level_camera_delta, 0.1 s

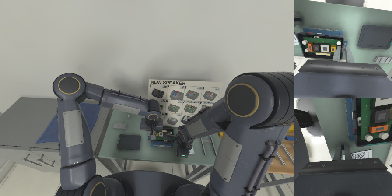R 173 680 230, 0 100 0, 13 0 99, 9. L 24 635 311, 0 100 0, -100 0 6, 15. Base. Camera 696, 0 73 68, 100 0 0

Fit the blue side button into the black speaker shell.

R500494500500500500491 L500494501502500499500 B500500500
